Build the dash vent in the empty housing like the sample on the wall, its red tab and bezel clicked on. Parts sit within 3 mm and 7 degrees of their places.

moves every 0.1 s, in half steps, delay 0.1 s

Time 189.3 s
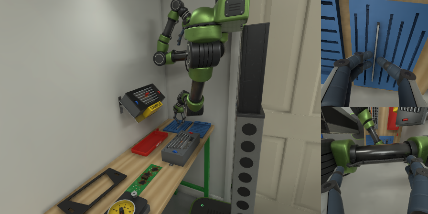C518 R549491555500600500409500541126t500425646i512574647m488574647e502514576 L530644583506600496414507551009t500514646i512488646m488488647e542583490

hold
hold
L499508498
L499516498
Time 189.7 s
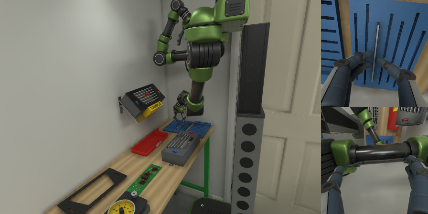C518 R549491555500600500409500541126t500425646i512574647m488574647e502514576 L530645583506600496414507551009t500514646i512488646m488488647e542583490

L501522497
L501522497t500496500i500504500m500504500
L501516497t500495500m500505500
L501512497t500495500i500505500m500505500
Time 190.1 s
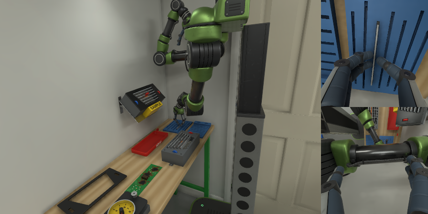C518 R549491555500600500409500541126t500425646i512574647m488574647e502514576 L530649583506600496414507551004t500511646i512490647m488490647e542582490

Lt500495500i500505500m500505500
Lt500499500i500505500m500501500
Lt500495497i500504498m500505498
Lt500489494i500508495m500509495
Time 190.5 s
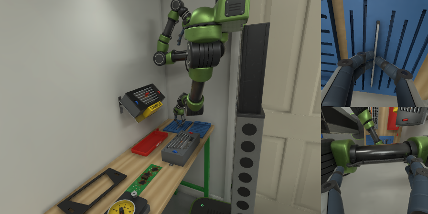C518 R549491555500600500409500541126t500425646i512574647m488574647e502514576 L530649583506600496414507551000t500509646i512492647m488492647e542582490

Lt500484492i500511494m500513494
hold
hold
L500498496t500486493i500511495
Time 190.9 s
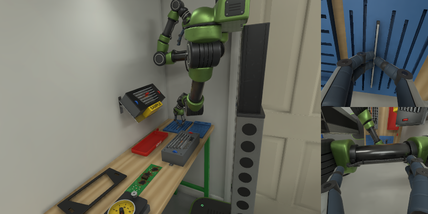C518 R549491555500600500409500541126t500425646i512574647m488574647e502514576 L530649583506600496414507551000t500507645i512493646m488493646e542582490

hold
hold
hold
L500476496
L498454490
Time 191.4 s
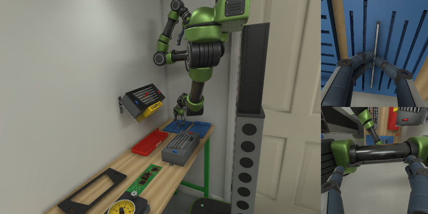C518 R549491555500600500409500541126t500425646i512574647m488574647e502514576 L530649583506600496414507551000t500507645i512493646m488493646e542583490

L496426472503500501500
L494412446504500505500
L495408414505500509500
L495414386505500509500
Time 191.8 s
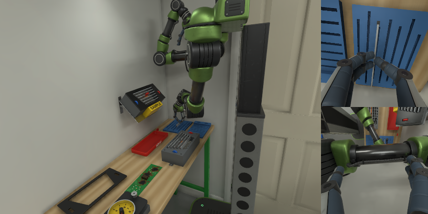C518 R549491555500600500409500541126t500425646i512574647m488574647e502514576 L529637578504600498414505551000t500507645i512493646m488493646e542588482

L501440363
L504466349501500504500
L509490340
L508498338
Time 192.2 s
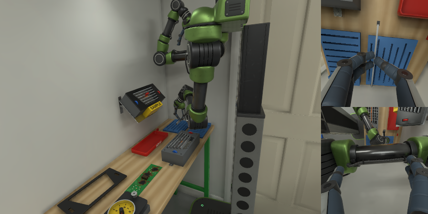C518 R549491555500600500409500541126t500425646i512574647m488574647e503514577 L529628556501600501414500551000t500507645i512493646m488493646e542597460

L510502337
L510502337
L510502337
L510502337
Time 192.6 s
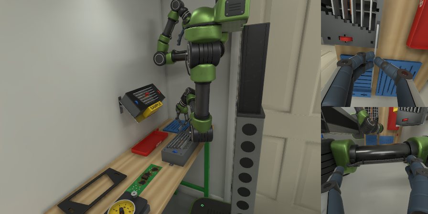C518 R549491555500600500409500541126t500425646i512574647m488574647e503514577 L530628529500600501414500551000t500507645i512493646m488493646e542601434

L509502340
L509502344
L508502364
L506504386
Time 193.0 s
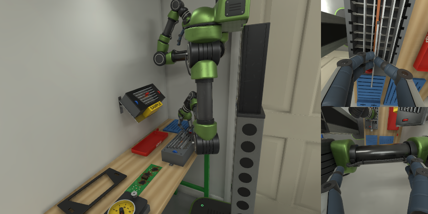C518 R548491555500600500409500541126t500425646i512574647m488574647e503514577 L531628502500600501414500551000t500507645i512493646m488493646e539596407

L504510417
L502516439
L502514465
hold
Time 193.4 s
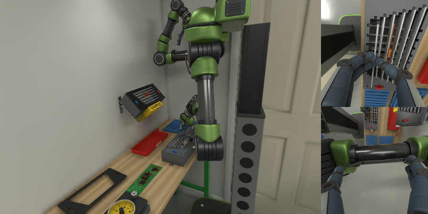C518 R548491555500600500409500541126t500425646i512574647m488574647e503514577 L531630487500600501414500551000t500507645i512493646m488493646e537591393

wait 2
L502500499
hold
L502502499
L503502501
